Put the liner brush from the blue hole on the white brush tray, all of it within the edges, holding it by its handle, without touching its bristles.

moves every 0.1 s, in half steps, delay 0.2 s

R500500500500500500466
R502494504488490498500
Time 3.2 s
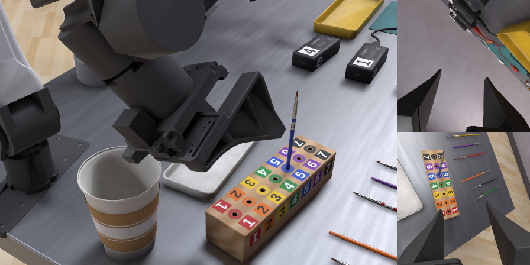C536 R514573348560580504560458431075 L566582490581519445543545578075

R506482512468476495500
R508482520450460495500
R505490528436448495500
R503498528428442494500
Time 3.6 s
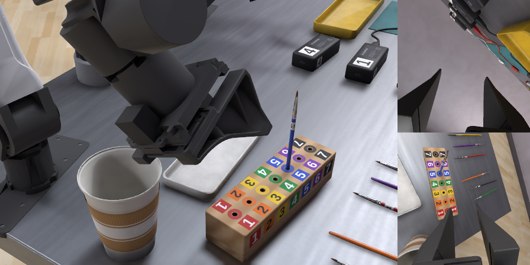C536 R514572350560580501567450445041 L566582490581519445543545578075

R503502526424436494500
R503510526424436496500
R503516526424436496500
R501520526424436496500
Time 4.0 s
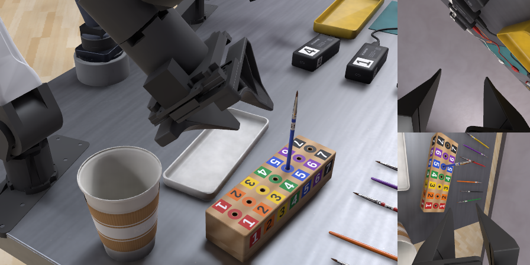C536 R515572354565575490575434496041 L566582490581519445543545578075

R501522524424436496500
R503524524424436496500
R503528524422436494500
R503532526424436494500
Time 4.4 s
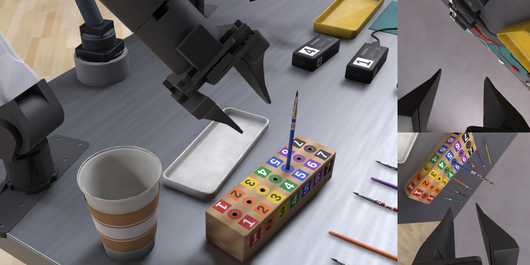C536 R516575358572568484565444551041 L566582490581519445543545578075

R501536526426438494500
R503540524430442496500
R501544524438448497500
R502544520448456497500
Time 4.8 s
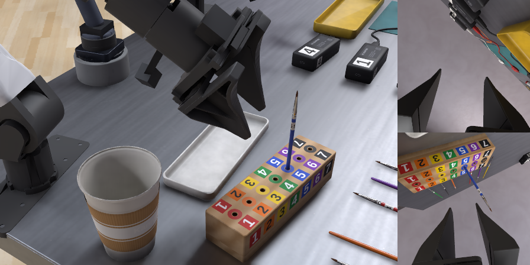C536 R516581363579559485537473589041 L566582490581519445543545578075

R500542518456464497500
R500532514470476497500
R500520510482486498500
hold
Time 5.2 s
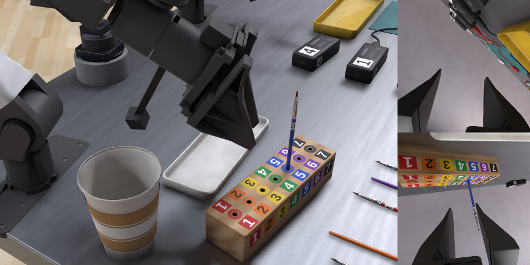C536 R517588366583554488515498599041 L566582490581519445543545578075

hold
R502502500
R516502504502498498500
R532506509506498498500
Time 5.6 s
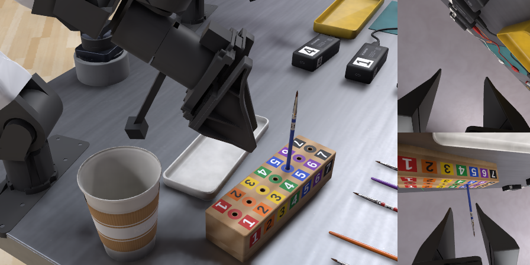C536 R517589367584553489513500599041 L566582490581519445543545578075

R544514511510498500500
R552514509510500498500
R554508505
R550502501502502496500
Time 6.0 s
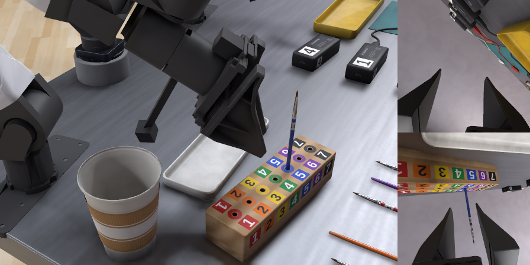C536 R522592368583555491513496599041 L566582490581519445543545578075

R542498501
R536496499
hold
hold
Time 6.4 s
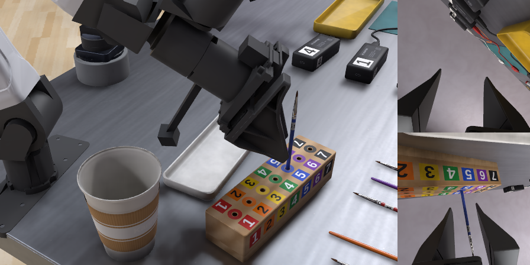C536 R527594368583555491514495599041 L566582490581519445543545578075

hold
hold
R510492500500500496460
hold
R510492502
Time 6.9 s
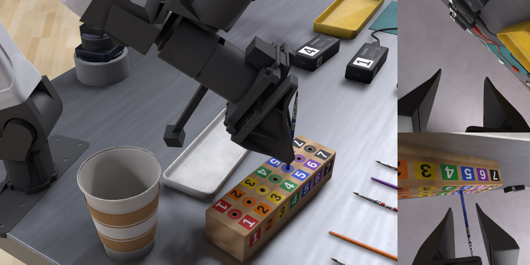C536 R529594367583555491514495599040 L566582490581519445543545578075

hold
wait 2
R506486502
R502472502500500500500
R500454502
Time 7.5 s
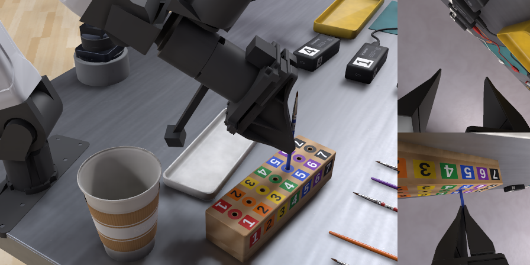C536 R529594367583554491514495599004 L566582490581519445543545578075

R500432504
R498428506498496504500
R492438512494486516500
R484456516485478530500
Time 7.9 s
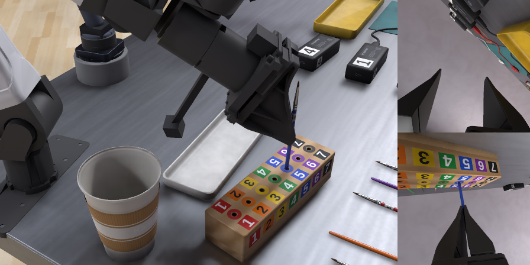C536 R529587368583555491513496599004 L566582490581519445543545578075

R476474517477470539500
R469492521473464547500
R465504523471462553500
R463510525471462553500
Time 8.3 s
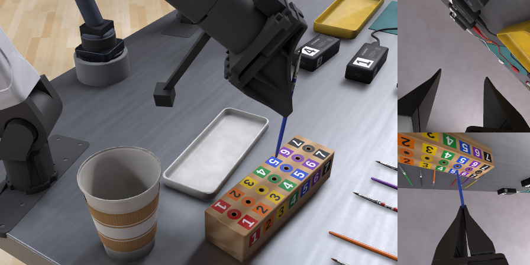C536 R526581370573568495501506600004 L566582490581519445543545578075

R463512525471460553500
R465514525471460553500
R465516525471460553500
R465520525471460553500
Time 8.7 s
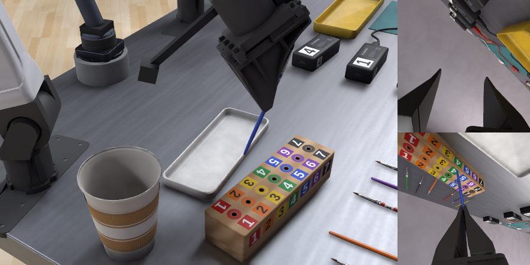C536 R520583373552585496478517596004 L566582490581519445543545578075

R463522523471460553500
R465524523473460551500
R467524521473462551500
R470524519473464549500
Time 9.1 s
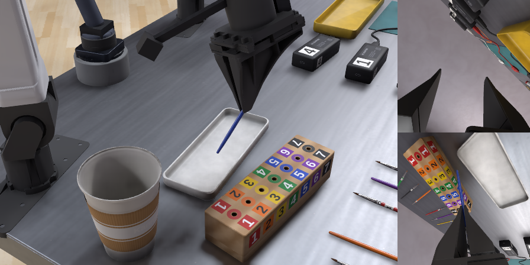C536 R512587378521597489447521582004 L566582490581519445543545578075

R474524517475466545500
R476524515477468541500
R480524514479470538500
R486522512481472534500
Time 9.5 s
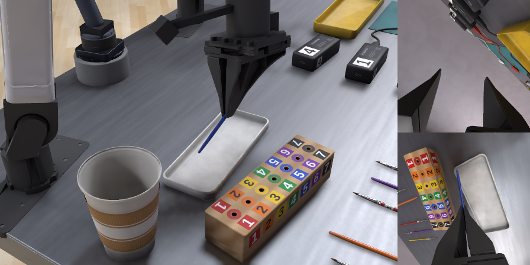C536 R507591381496597476427514567004 L566582490581519445543545578075

R488520510483476532500
R490520508485480528500
R490522504487482524500
R494518502490486518500
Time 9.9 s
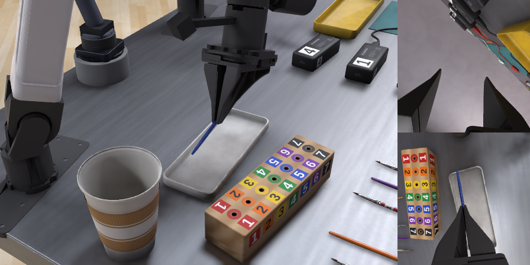C536 R503595383482592465416504554004 L566582490581519445543545578075

hold
hold
R500502500
hold
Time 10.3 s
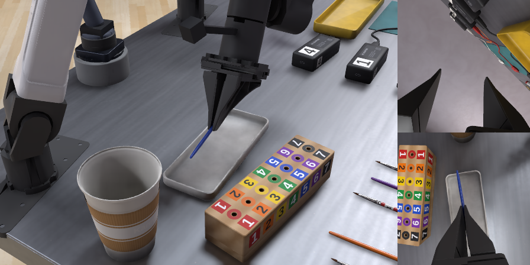C536 R502598384476588459413499549004 L566582490581519445543545578075

hold
R508512510502502500509
R516524520504506496500
R519534524506510496500
R517540522506510496509
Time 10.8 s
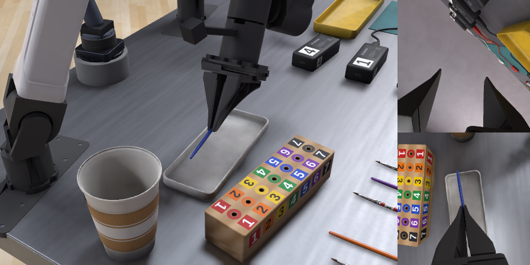C536 R503599385476589460414499550004 L566582490581519445543545578075

R508542514504508500500
R500542510502506502500
R496540506
R494536502
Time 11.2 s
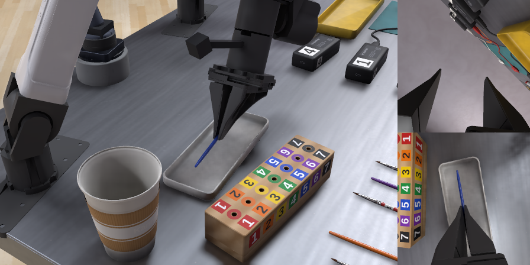C536 R505605387475590464416499554005 L566582490581519445543545578075

R494530500500502504500
R496526500
hold
hold
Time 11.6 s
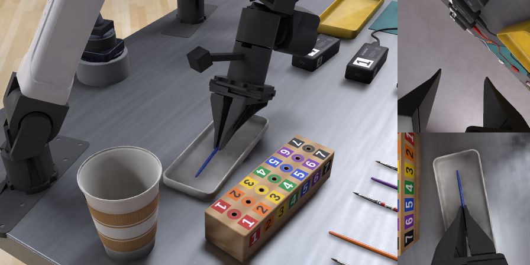C536 R505609387474590464416498555005 L566582490581519445543545578075

hold
R494508500500502502516
hold
hold
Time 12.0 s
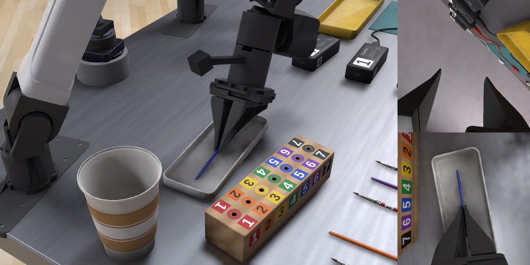C536 R505610387474590464416498555016 L566582490581519445543545578075

hold
R496502500
R498470502502502500500
R496434502504504496500
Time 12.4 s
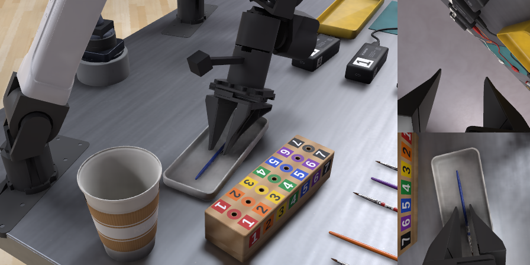C536 R504610387474590464416498555021 L566582490581519445543545578075

R492410500508508486500
R488406498515516476500
R490418500521520466500
R492432502523520463500
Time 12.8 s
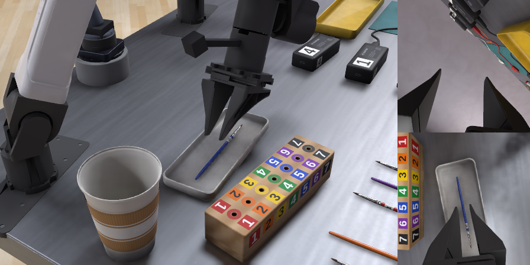C536 R503599387477592467418500557021 L566582490581519445543545578075

R486446502523518467500
R480454500519516472500
R472456495514514480500
R466458493510512486500
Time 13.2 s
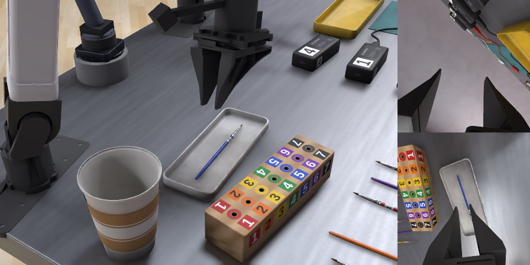C536 R501589387494598481425508566021 L566582490581519445543545578075

R472470493
hold
R490494496502504500500
R492498498
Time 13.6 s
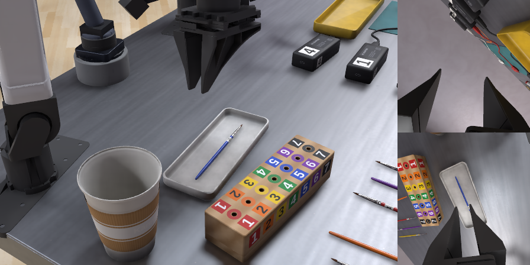C536 R498584387499599485428510569021 L566582490581519445543545578075

hold
hold
hold
hold
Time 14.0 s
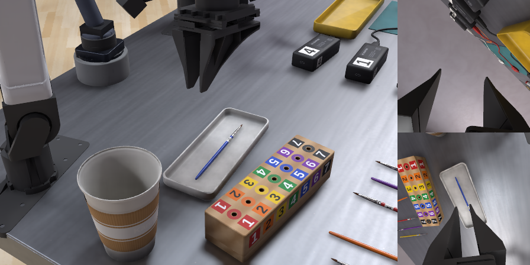C536 R498583387499599486429509570021 L566582490581519445543545578075

hold
hold
hold
hold
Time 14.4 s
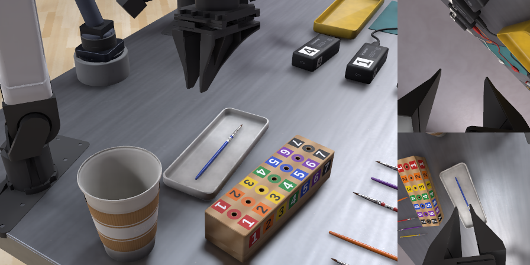C536 R498583386499599486429509570021 L566582490581519445543545578075

hold
hold
hold
hold
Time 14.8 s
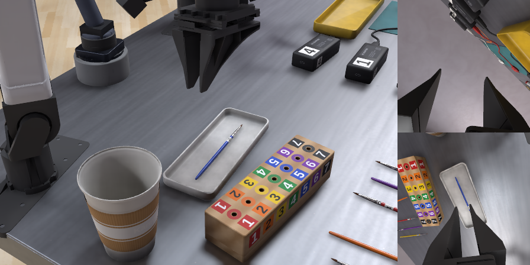C536 R498583386499599486429509570021 L566582490581519445543545578075

done
